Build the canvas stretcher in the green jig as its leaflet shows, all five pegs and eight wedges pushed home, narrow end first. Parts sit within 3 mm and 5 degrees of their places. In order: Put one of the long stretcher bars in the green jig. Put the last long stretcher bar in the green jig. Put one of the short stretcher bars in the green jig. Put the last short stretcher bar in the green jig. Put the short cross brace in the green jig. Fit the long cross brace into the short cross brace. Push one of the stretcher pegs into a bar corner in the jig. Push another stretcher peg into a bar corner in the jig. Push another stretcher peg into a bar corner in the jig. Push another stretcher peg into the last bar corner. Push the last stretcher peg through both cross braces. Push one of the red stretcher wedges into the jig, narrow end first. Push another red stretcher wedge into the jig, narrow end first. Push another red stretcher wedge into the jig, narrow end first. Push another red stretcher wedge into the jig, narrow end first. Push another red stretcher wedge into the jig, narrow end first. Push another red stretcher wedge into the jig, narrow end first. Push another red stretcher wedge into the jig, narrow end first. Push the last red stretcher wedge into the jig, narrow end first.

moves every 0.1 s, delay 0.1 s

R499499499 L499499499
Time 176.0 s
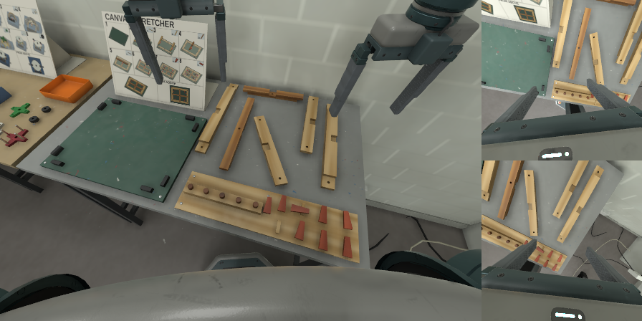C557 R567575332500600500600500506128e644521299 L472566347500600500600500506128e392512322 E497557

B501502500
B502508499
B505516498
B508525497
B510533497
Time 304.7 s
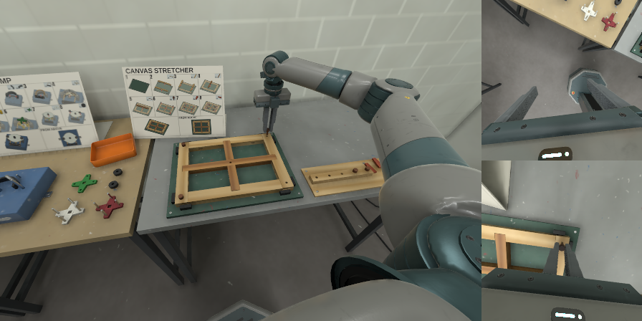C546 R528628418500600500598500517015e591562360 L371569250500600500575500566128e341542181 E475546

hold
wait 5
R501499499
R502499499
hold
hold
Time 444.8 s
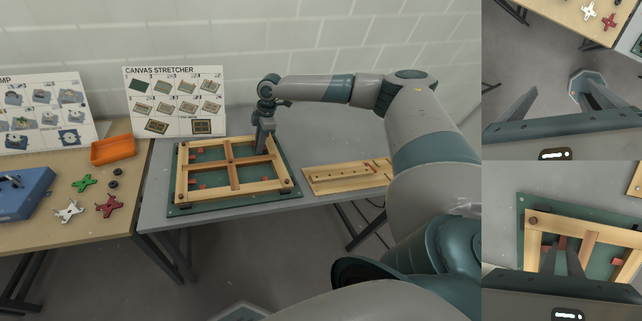C546 R518638398492600499522500402022e597556358 L371569250500600500575500566128e341541182 E475546

R506503501502499493500
R509503502502499493500
R509501501
R508500501500501498500
R507499501500502500500
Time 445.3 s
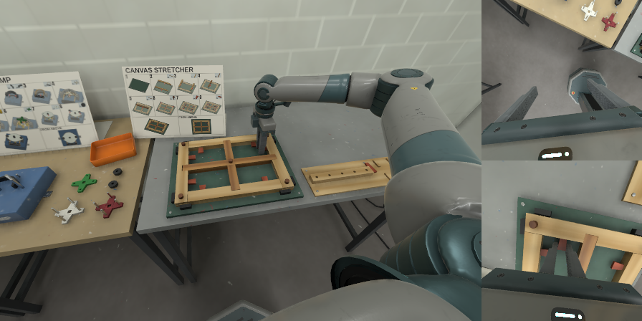C546 R521639399499600500522501403022e595556359 L371569250500600500575500566128e341541182 E475546

R506499501500504500500
R505499501500504500500
R504499500500503500500
hold
hold
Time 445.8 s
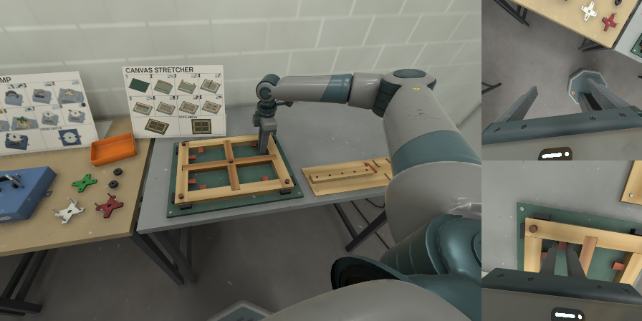C546 R522639400499600500518500402022e596556358 L371569250500600500575500566128e341541182 E475546

R503500500
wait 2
R503500500500500499510
R503500500500500499508
hold
R501499499
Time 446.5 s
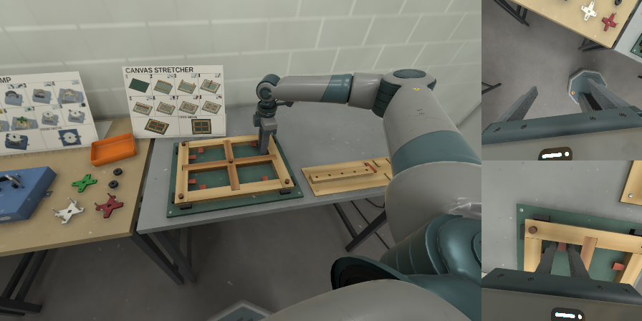C546 R522639400500600500518500402030e596556358 L371569250500600500575500566128e341541182 E475546

hold
hold
hold
R501484499
R503470499
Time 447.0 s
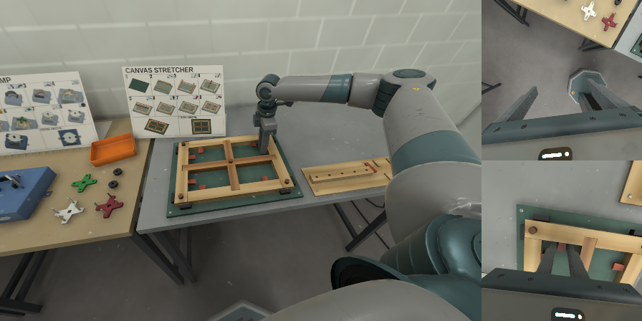C546 R522639400500600500518500402030e596556358 L371569250500600500575500566128e341541182 E475546

R513466497500495500500
R528474494500488500497e523489489
R546486491500480500500e536492481
R560494489500474500500
R568499487499470500500
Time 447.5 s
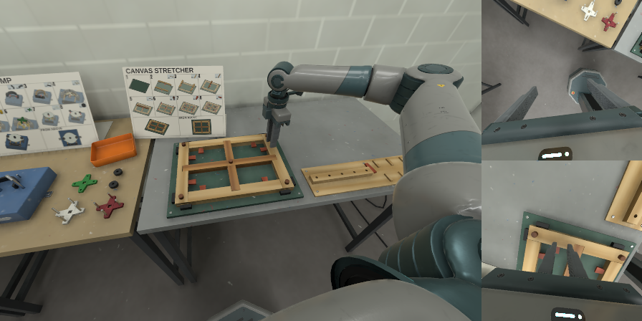C546 R533629398500600501533501406027e604552355 L371569250500600500575500566128e341542182 E475546

R570499487499469500500
R571499486499469500500
R570499486500469500500
R571499486500469499497
R570499486500469499500
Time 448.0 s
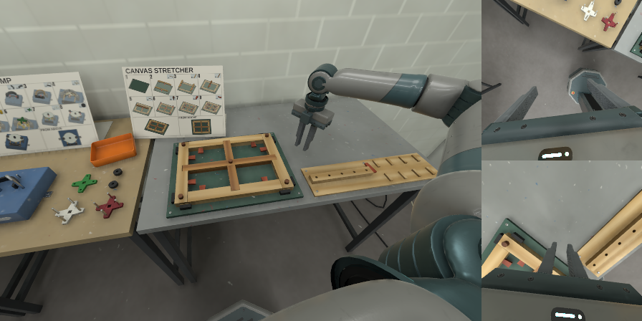C546 R563629393499600500572501431025e625553339 L371569250500600500575500566128e341542182 E475546

R571499487500469499500
R570500487500468500500
R570500487500468500500
R570499486500468500500
R570499486500469499497
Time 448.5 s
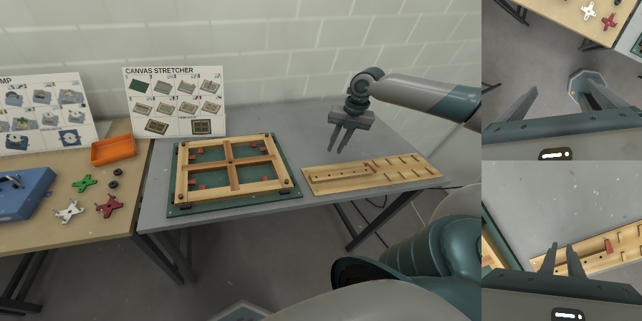C546 R593629387499600500596501471024e641554320 L371569250500600500575500566128e340542182 E475546

R570500486500469499500
R566504487500471499500
R558510489500474499500
R540519492500482499500
R523524495500489499500
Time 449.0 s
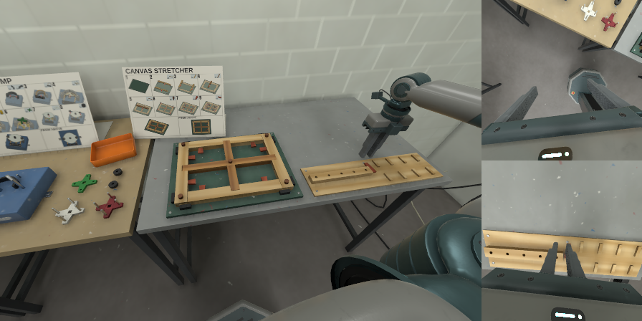C546 R621631383499600500599501514021e650554304 L371569251500600500575500566128e340542182 E475546

R509519497
hold
hold
hold
hold
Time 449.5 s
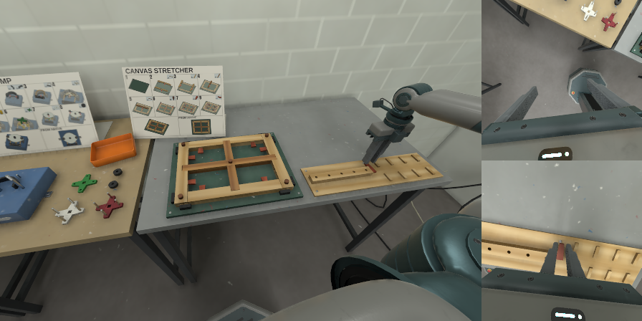C546 R625637382500600499598500520021e651554302 L371569251500600500575500566128e340541182 E475546

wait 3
R499498500
hold
hold
R500499499
hold
hold
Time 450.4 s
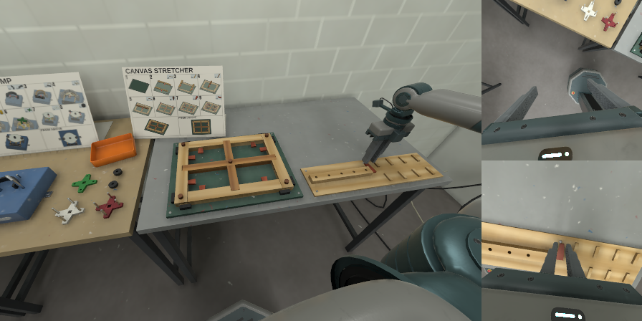C546 R625637382500600499598500520021e651554303 L371569251500600500575500566128e340541182 E475546

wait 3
R500503499
R500508499
R500511499
R500510499
hold
hold
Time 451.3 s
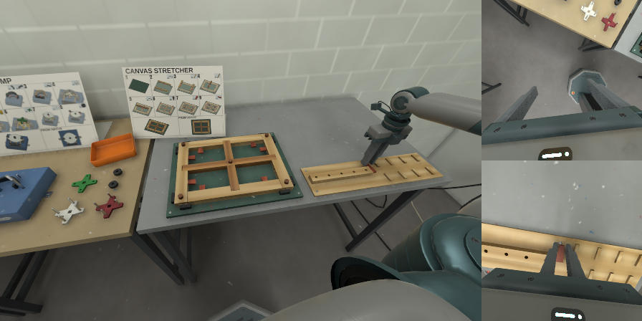C546 R625640382500600499598500520021e650554303 L371569251500600500575500566128e340541182 E475546

hold
R500499499500500500491
hold
hold
hold
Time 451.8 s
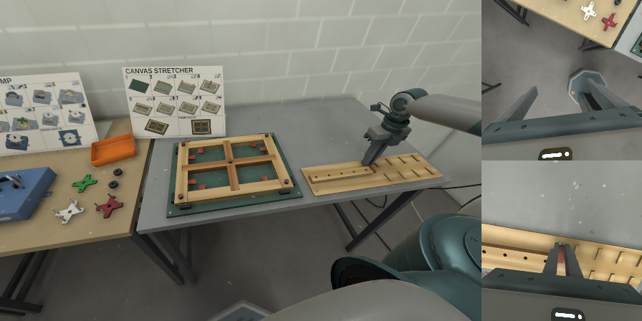C546 R625641382500600499598500520015e650554303 L371569251500600500575500566128e340541182 E475546

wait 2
R500493499e501504498 Le499500501
R499486499
R497482501
R494483502
R487489507
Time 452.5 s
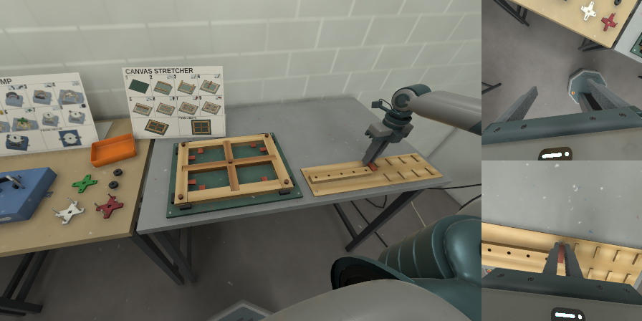C546 R624637382500600500598500520015e651555303 L371569251500600500575500566128e340542182 E475546

R480494511
R476498514
R475499513
R480502510
R487505506
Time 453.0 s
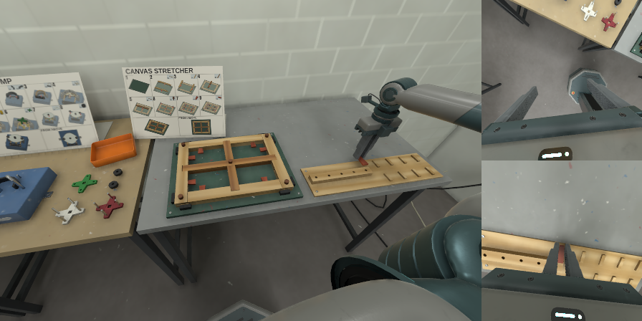C546 R616636387500600499598500520015e648555309 L371569251500600500575500566128e340542182 E475546

R493508503
R498510501
R499511500
R500511499501500500510
R500507499501500500505
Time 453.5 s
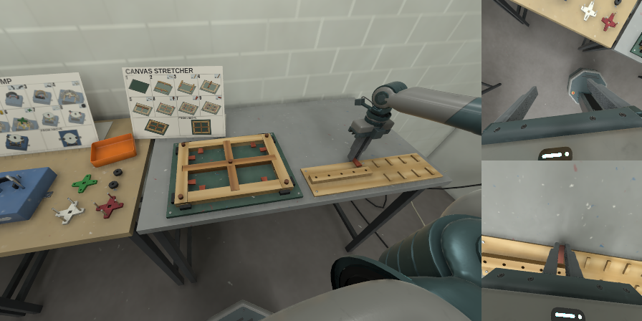C546 R613640389500600499598500520015e646555312 L371569250500600500575500566128e340542182 E475546

hold
R500500499
hold
hold
R500491499
R500484497500500500510
